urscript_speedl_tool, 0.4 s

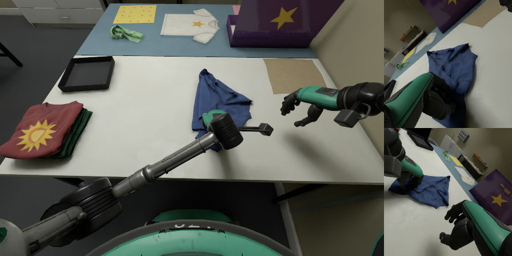R 302 397 293, -2 100 4, -49 -5 87, 32, tips 15 23 124, 21 70 125, 4 70 125, -13 70 121, -27 72 109. L 90 494 296, 0 100 3, 0 3 -100, 17, tips 15 -28 124, 21 -62 125, 4 -60 125, -13 -60 121, -28 -63 109. Base. Head 0 51. Camera 1297, 0 84 54, 100 0 0

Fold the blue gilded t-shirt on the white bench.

speedl(in_tool([0.000, 0.000, 0.000, 0.00, 0.00, 0.00]), a=5) # right
rq_move(171) # right
set_thumb([0.000, 0.000, 0.000]) # right
set_index([0.000, 0.000, 0.000]) # right
set_middle([0.000, 0.000, 0.000]) # right
set_ring([0.000, 0.000, 0.000]) # right
set_little([0.000, 0.000, 0.000]) # right
speedl(in_tool([0.000, 0.003, -0.001, 0.00, 0.00, 0.00]), a=5) # left
rq_move(245) # left
set_thumb([0.000, -0.011, 0.000]) # left
set_index([0.000, 0.017, 0.001]) # left
set_middle([0.000, 0.015, 0.000]) # left
set_ring([0.000, 0.015, 0.000]) # left
set_little([-0.001, 0.018, 0.000]) # left
set_base([0.000, 0.000, 0.000])
set_head([0.00, 0.00])
